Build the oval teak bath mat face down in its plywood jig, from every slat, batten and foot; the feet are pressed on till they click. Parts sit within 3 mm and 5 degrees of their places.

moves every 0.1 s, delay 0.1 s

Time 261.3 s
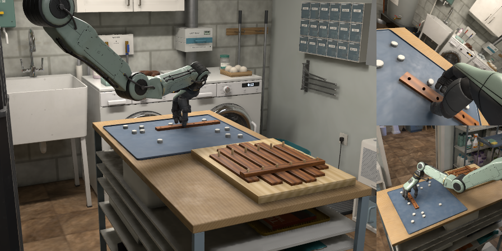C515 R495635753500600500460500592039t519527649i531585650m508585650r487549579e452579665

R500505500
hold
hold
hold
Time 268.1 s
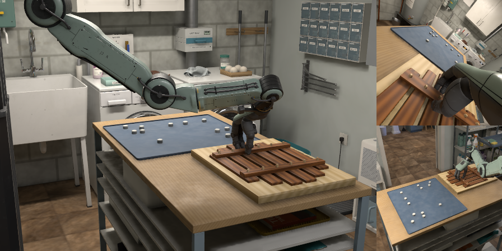C515 R550629644503600503460499592029t519532649i531580650m508580650r487552567e480574613

Rt500495500i500504500
Rt500495500i500502500
Rt500496500
hold
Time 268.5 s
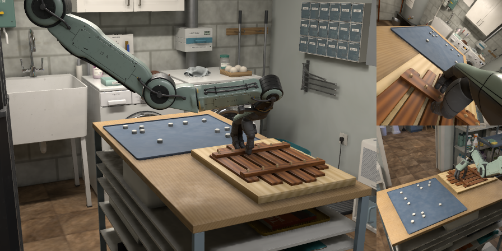C515 R550629644503600503460499592036t519528648i531583650m508584650r487552567e480574613

hold
hold
R500490501
R498480504t501500500
R494477518t500501500r500498505
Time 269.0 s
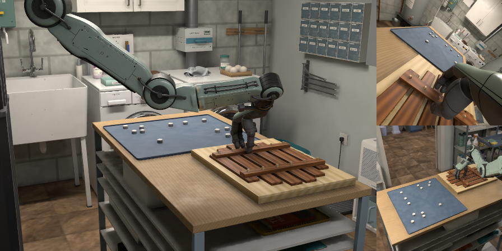C515 R550626644503600503460499592038t519527648i531583650m508584650r487552567e480574613

R487480534t500502500r500497507
R482486544r500497508
R479494547i500501500r500499507
R476498547500501501500r500500505
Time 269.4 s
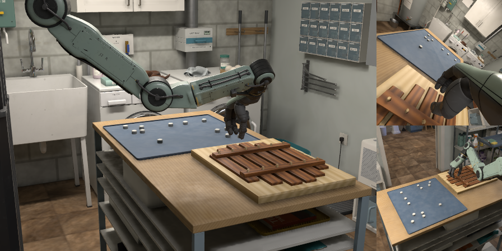C515 R544619660503600502460499592036t519528648i531583650m508584650r487548575e477577619

R474500546
R471500544
R469500543r500500501
R467500541500500501500
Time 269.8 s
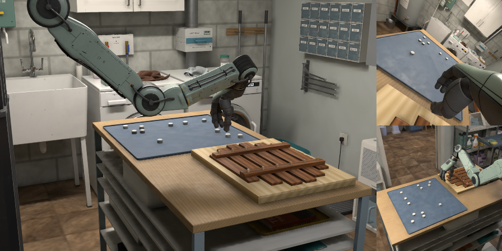C515 R532618680502600502461499592036t519528648i531584650m508584650r487549579e469583629

R465500539
R463500537
R461500536
R459500534500501501500
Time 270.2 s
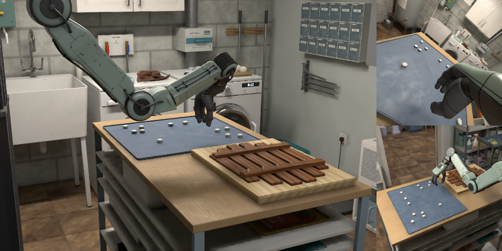C515 R516618698502600501461499592036t519529648i531584650m508584650r487548580e460589636

R458500532
R457500529
R456500527
R454500526500500501500
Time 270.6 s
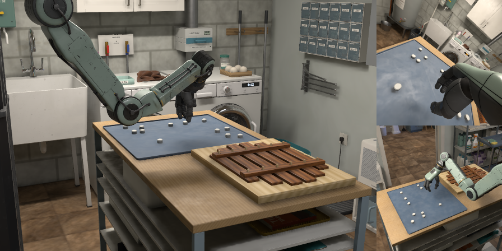C515 R497618712501600501462500592036t519529648i531584650m508584650r487548580e449594641

R453500525
R453501523
R452502521500500501500
R451505519
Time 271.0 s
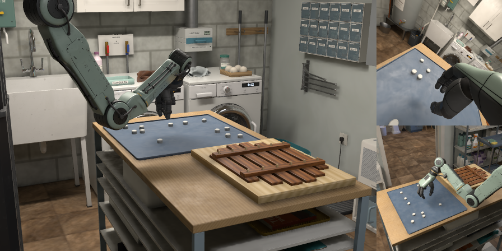C515 R476619723501600500462500592036t519529648i531584650m508584650r487548580e437599644

R453509517
R461516513
R471522509
R485522505
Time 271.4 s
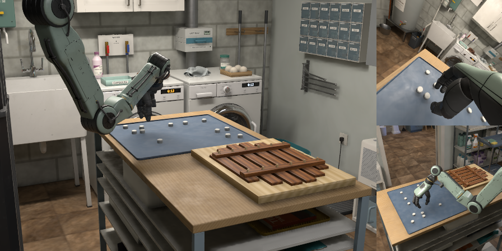C515 R457624730501600500462500592036t519529648i531584650m508584650r487548580e426603643

R496516501
R500508500
hold
hold
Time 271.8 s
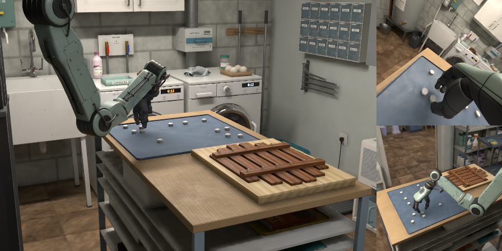C515 R454630731500600500462500592036t519529648i531584650m508584650r487548580e423605641

R500505500t500501500i500498500m500498500
R500511500t500504500i500495500m500494500
R500512500i500495500
R500511500t500504500i500496500
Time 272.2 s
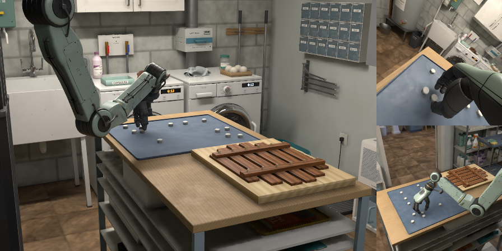C515 R454633731500600500462500592031t520531648i531581650m508580650r487548580e422605640

R500511500t500502500m500498499
R500509500t500507498i499496499m500496498r500500498
R500505500t500501500i500499500m501500500r500499500
Ri500501500m500501501r500500501
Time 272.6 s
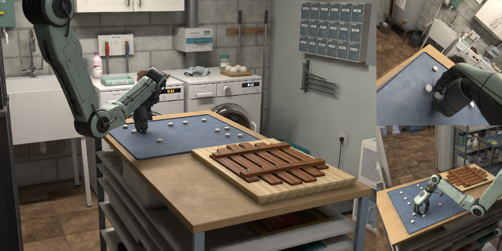C515 R454637731500600500462500592021t520536648i530577650m508576649r487548579e422606639

Rr500500501
Rm500501500
Rt500497501
Rt500500501i500499500m500497500
Rt500503501i500496500m500495500
R500500500t500504500m500495500
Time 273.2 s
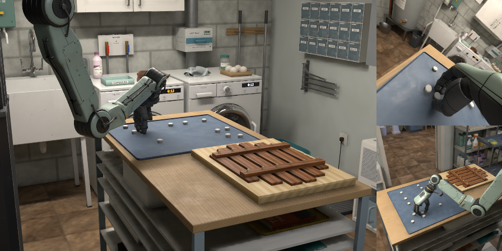C515 R454637731500600500462500592023t520535648i531578650m508577650r487548580e422606639

Rt500505500i500495500m500495500
Rt500506500i500495500m500495500
Rt500501500i500495500m500499500
Rt500505498i500499499m500498498
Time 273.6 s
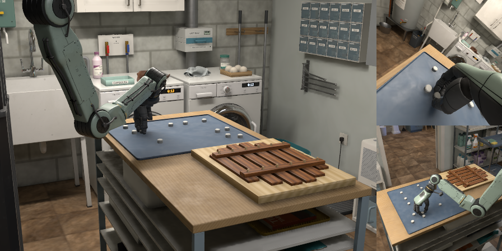C515 R454637731500600500462500592015t520538649i531573650m508572650r487548580e422606639

Rt501512496i499496498m500495497r500500497
Rt502519494i498494497m499492496r500500496
Ri498492497
R500498500m499492497r500500496
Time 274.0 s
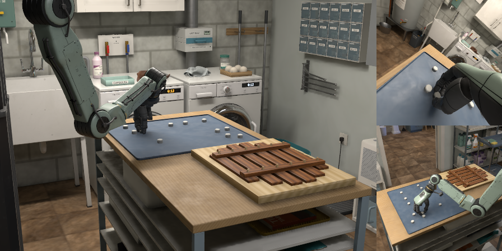C515 R454637731500600500462500592013t520540648i531572650m508571649r487548577e422606639

R501489500
R503477499r500500497
R510467493500501500500r500501497
R520464485
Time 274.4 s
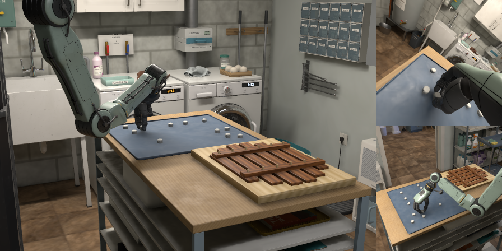C515 R455632731500600501462500592012t520540648i530572649m507571649r487548573e423605640

R532471476499503501500t501517495r500501497
R539481470499505501500
R542491467499506500500r500501497
R543497465499506500500
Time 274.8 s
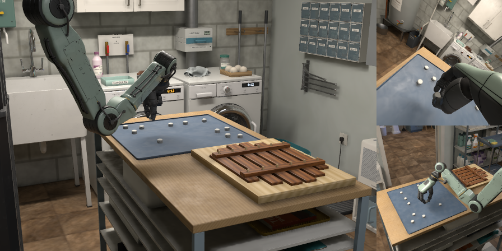C515 R467619721500600501466499594012t520540649i530572649m507571649r487550570e430603640

R542499464500507500500
R541500463500507500500r500502499
R540501461499506500500
R539500461499506499500
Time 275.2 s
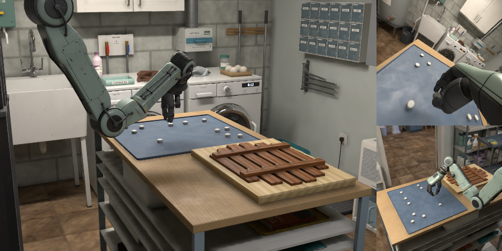C515 R486618705500600501476499597012t520540649i530572649m507571649r487551568e436603634

R537500460499507499500
R536500459499507500500
R535500459499507500500
R534500458499507499500
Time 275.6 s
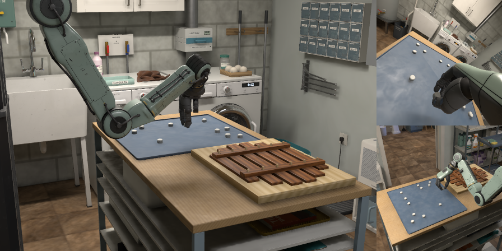C515 R503618687499600501486499599012t520540649i530572649m507571649r487552567e442601627

R532500456499507499500
R531500455499506500500
R530500455500506500500
R529500454500507500500
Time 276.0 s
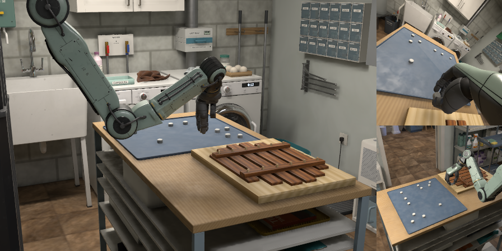C515 R517618667500600500496500600012t520540649i530572649m507571649r487552567e449599620

R527500453499507499500
R526500452499507499500
R524500451499507500500t500517495
R522500451499507500500
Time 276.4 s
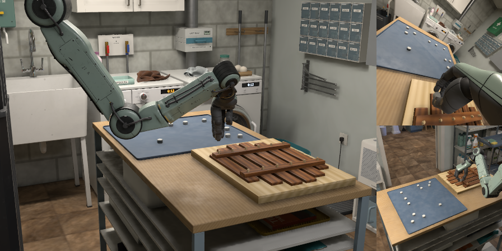C515 R529619646500600501507499600012t520540649i530572649m507571649r487552567e454597612

R521500450499507499500
R520499449499507499500
R518500449499507500500
R516500449499507500500
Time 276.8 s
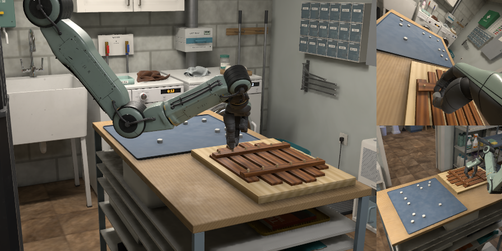C515 R539619623500600501518499598012t519540649i530572649m507571650r487552567e459593602

R515500448499507500500
R513501449500506499500
R510503456500504499500
R507506466499503500500
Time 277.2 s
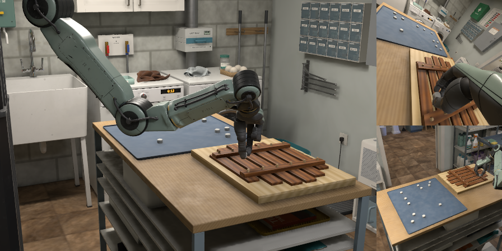C515 R545619599500600501528499596012t519540649i530572649m507571650r487552567e463588591

R504507482
R501507496
R500504501
hold
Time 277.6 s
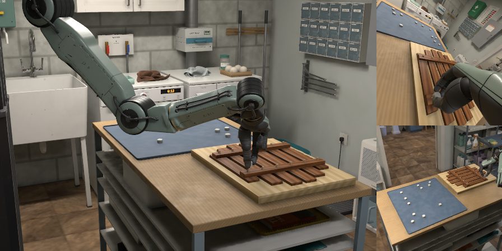C515 R547622590500600501531500595012t519540649i530572649m507571650r487552567e465586587

hold
hold
R500502500
R500505500
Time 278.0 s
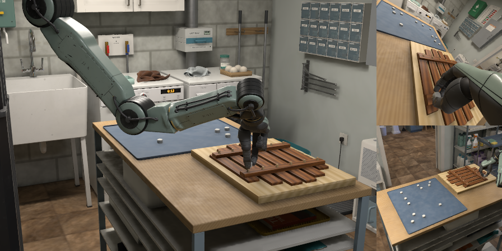C515 R547622590500600500531500595012t519540649i530572649m507571650r487552567e465586587

R500506500
R500505500
R499506500
R499506500
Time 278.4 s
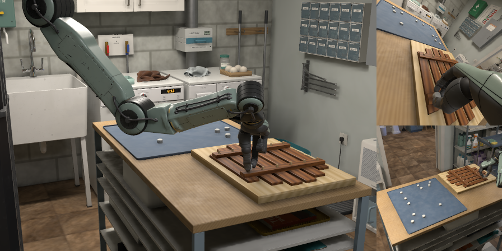C515 R547624590500600500530500595012t519540649i530572649m507571650r487552567e464586587

hold
R500501500
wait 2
Rt501513496i499494498m500494498
Rt500504499i500498500m500498500
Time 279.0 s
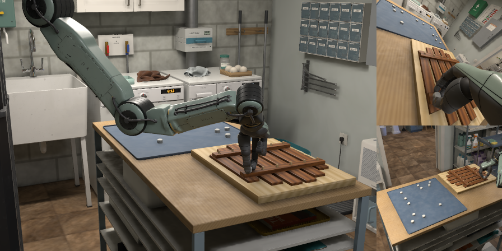C515 R547626590500600500530500595012t519541649i530572649m507571650r487552567e464587587

Rt500499500i500501500m500501500
hold
Rt500499500i500501500
Ri500501500m500501500
Rt500497500i500503500m500503500
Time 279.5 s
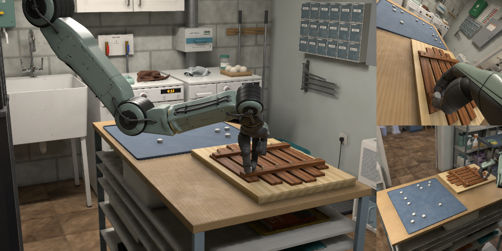C515 R547626590500600500530500595016t519538649i531574650m507573650r487552567e464587587

Rt500495500i500506500m500506500r500498503
Ri500505500r500497507
Ri500502500r500497508
R500498500t501500500i500499500m501500500r500498508
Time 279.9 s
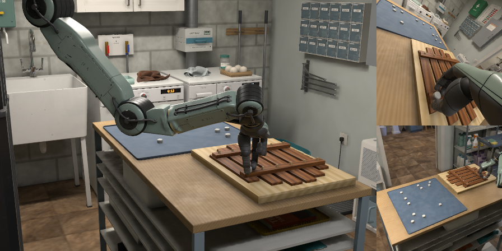C515 R547626590500600500530500595026t519534649i531580650m507578650r487550572e464587587

R500490500
R501483502r500500504
R505488512
R509496521
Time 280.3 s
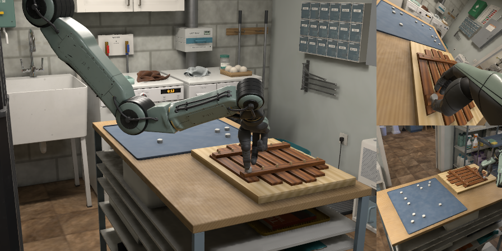C515 R548622591500600500531500595025t520534649i531578650m508578650r487548579e464586587

R507503516
R503508505
R500512500
R499515499
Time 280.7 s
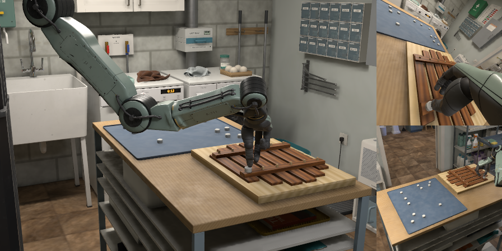C515 R550623596500600500531500595024t520535649i531578650m508578650r487549580e466585590

R499521500t499499500
R500525501t499497501
R500526502
Rt499495502
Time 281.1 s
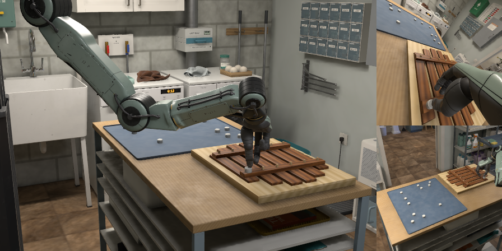C515 R550623595501600498531502595022t520537647i531578650m508578650r487549580e466585590

hold
Rt499494502
R499523502
R499515502t498493503
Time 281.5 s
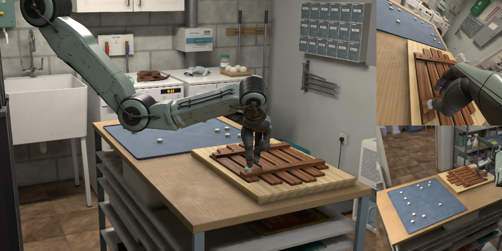C515 R550623596500600497531503595022t520537647i531578650m508578650r487549580e467585590

R499505503t498493503
R496494510
R491486521503499499500t499494501
R486486534502496499500t501500500
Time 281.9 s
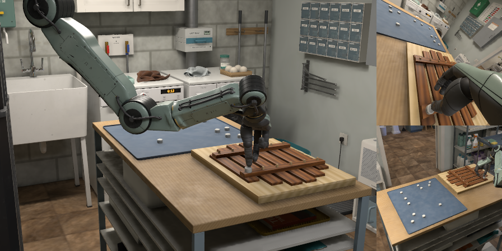C515 R549621599499600499530501595029t518530650i531578650m508578650r487549580e466586591

R480493544501494500500t501503499
R479498548500493500500t501505499
R478501547500493500500
R476501545501493501500
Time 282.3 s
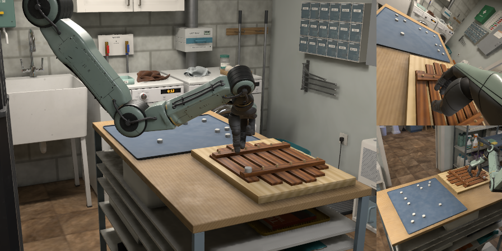C515 R541618619501600499522501598026t519533649i531578650m508578650r487549580e461591599

R474500544501493501500
R473500544501493500500
R472501544501493500500
R471501543500493501500
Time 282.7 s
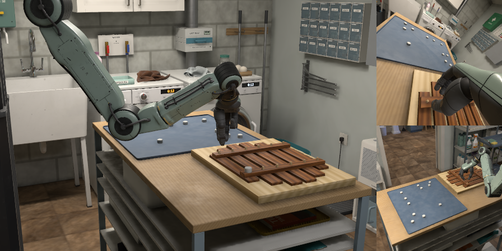C515 R529618639501600500511500599025t519534649i531578650m508578650r487549580e454597608

R470500541500494501500
R469500540501494500500
R467501540501493500500
R466500539501493501500
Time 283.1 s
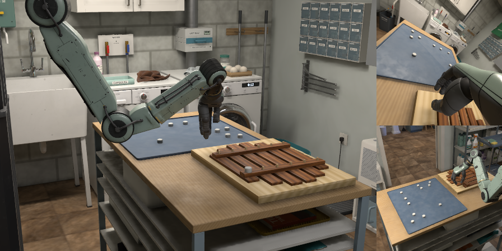C515 R516618657501600499501501600025t519534649i531578650m508578650r487549580e446601615

R465500538501494501500
R465501537501494501500
R464501536500494500500
R463501535500494500500
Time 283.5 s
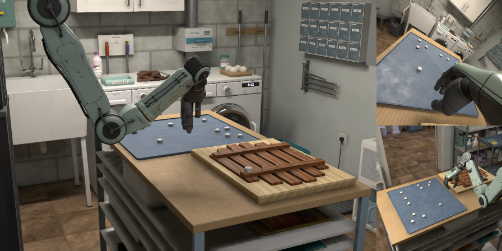C515 R500619675500600500491500600025t519534649i531578650m508578650r487549580e438604621

R462501534501494501500
R462504533501494501500
R463509531501494500500
R469517526501496500500
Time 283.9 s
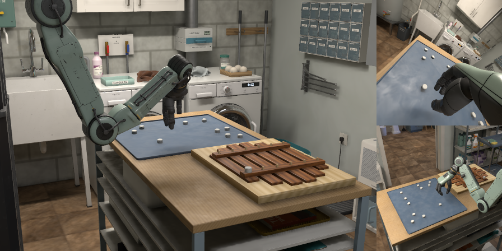C515 R483620690501600499482501598025t519534649i531578650m508578650r487549580e430606626

R477523518501498501500
R488522509
R497516502
R501508500
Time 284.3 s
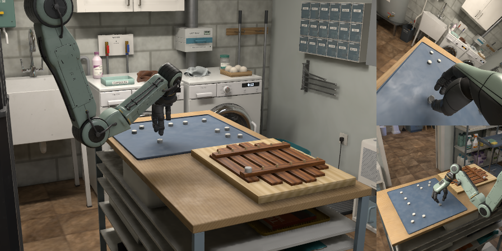C515 R474629697500600500479500598025t519534649i531578650m508578650r487549580e422609625

R501503500
hold
hold
R500505499
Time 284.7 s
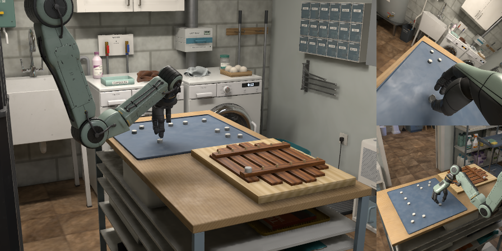C515 R474630697500600500479500598025t519534649i531578650m508578650r487549580e422609624

R500510499
R499512500
R499511500
R500510500
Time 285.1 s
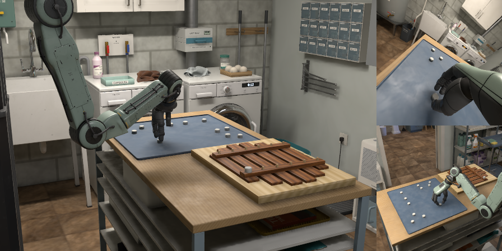C515 R474634697500600500479500598025t519534649i531578650m508578650r487549580e420609624

R501509500
R500505500
hold
R500502500
hold
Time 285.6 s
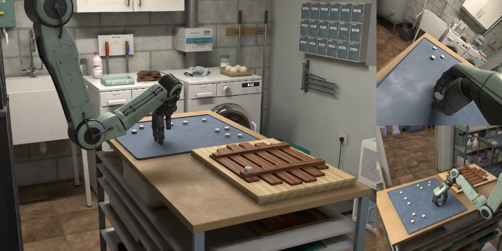C515 R474637697500600500479500598025t519534649i531578650m508578650r487549580e419609623

Rt501499499
Rt501502500m500498500
R500501500t500505500i500496500m500495500
Rt500504500m500495500
Rt500505500i500496500m500495500
Rt500505500i500496500m500495500
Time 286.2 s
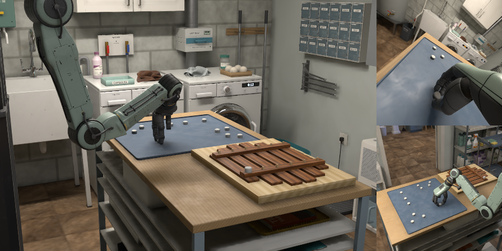C515 R474637697500600500479500598018t519537649i531575650m508574650r487549580e419609623

Rt500500499i500496500m500494500
Rt500502499i500499500m500499499
Rt501508498i499498499m499497498r500500499
Rt501517496i499496498m499495497r500500496
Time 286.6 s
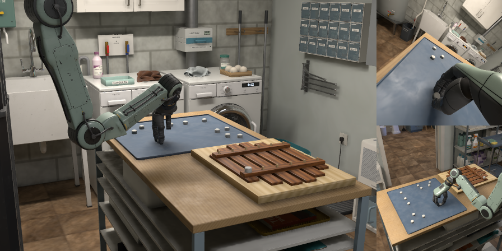C515 R474637697500600500479500598016t519537649i531572650m509570650r487549580e419609623

Rt502521494i499493497m499492496
R500499501t501518494i499492497r500500496
R500491501i499491497m500491496r500500497
R501481500t501516495r500500497
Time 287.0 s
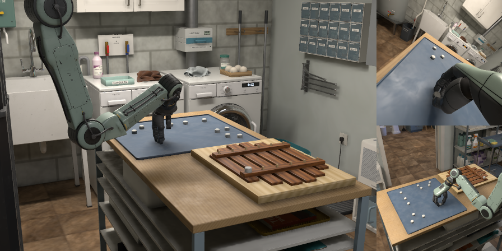C515 R474637697500600500479500598012t520541648i531573649m508571649r487549576e419609623

R508471495r500500497
R518465490r500501497
R530469484500501500500
R539478478499503500500r500501497
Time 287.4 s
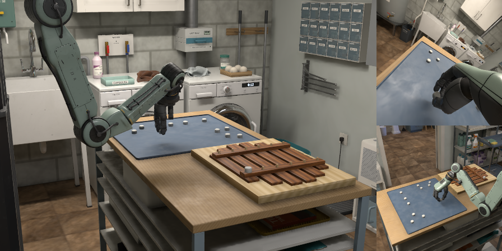C515 R478625695500600501479499598012t520541648i531573649m508571649r487549572e425608626

R543487474499503501500
R544492472500503500500
R544496471500504500500r500501498
R542499470499504500500
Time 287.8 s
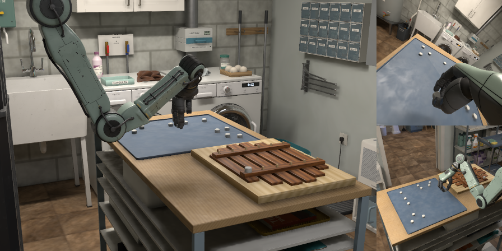C515 R497618684500600501483499599012t520541648i531573649m508571649r487550569e438603626

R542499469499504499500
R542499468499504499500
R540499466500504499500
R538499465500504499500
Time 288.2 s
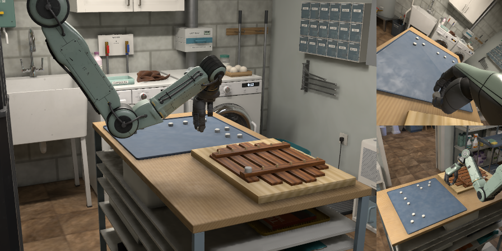C515 R516618669499600500489500599012t520541648i531573649m508571649r487551567e450599622

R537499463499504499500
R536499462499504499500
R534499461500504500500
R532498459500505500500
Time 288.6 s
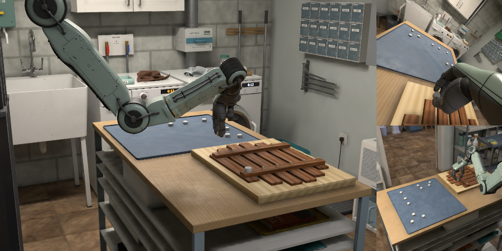C515 R532617653500600500495500600012t520541648i531573649m508571649r487551567e460593615

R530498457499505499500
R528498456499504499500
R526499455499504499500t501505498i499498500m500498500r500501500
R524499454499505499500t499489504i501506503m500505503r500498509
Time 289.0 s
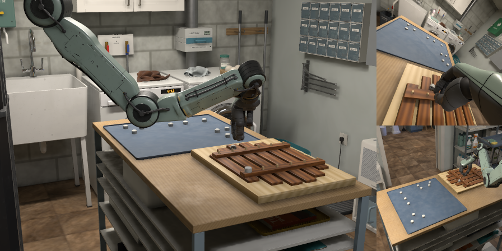C515 R546617633499600501502499600000t521553645i530566647m508564647r487551567e469585606

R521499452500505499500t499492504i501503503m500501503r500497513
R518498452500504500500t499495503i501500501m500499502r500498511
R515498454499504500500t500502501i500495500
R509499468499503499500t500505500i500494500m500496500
